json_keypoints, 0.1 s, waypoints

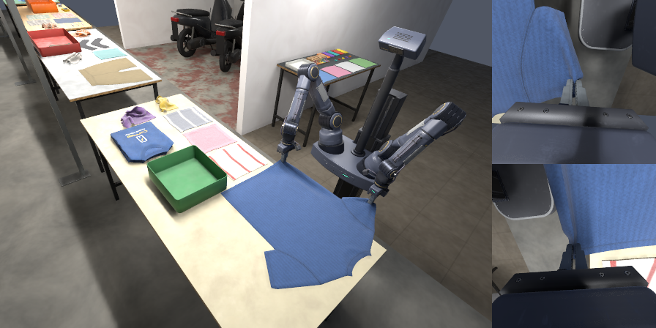R 383 -247 45, 0 0 -100, 100 -2 0, 5. L 265 264 51, 0 0 -100, -100 2 0, 6. Base. Camera 1428 502 1045, -54 -55 -64, -76 65 8
{"right": {"points": [382.8, -246.7, 164.6, 370.7, -246.7, 44.6, 395.2, -247.2, 44.6]}, "left": {"points": [264.5, 263.5, 170.9, 252.0, 263.8, 50.9, 277.5, 263.4, 51.0]}, "base": [0.0, 0.0, 0.000]}

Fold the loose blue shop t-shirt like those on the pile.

{"right": {"points": [386.4, -245.5, 169.2, 371.3, -245.6, 49.7, 391.2, -246.0, 48.8]}, "left": {"points": [266.8, 263.7, 193.3, 253.3, 263.6, 73.3, 280.4, 263.4, 73.3]}, "base": [0.0, 0.1, 0.000]}
